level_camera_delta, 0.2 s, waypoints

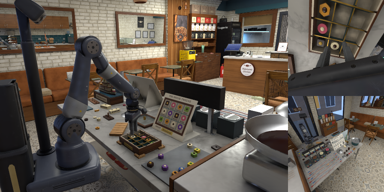R -74 494 1069, 0 100 0, -38 0 -92, 34. Base. Camera 561, -1 26 97, 100 3 0

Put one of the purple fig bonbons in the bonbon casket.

R541488423500501501499 B500499500
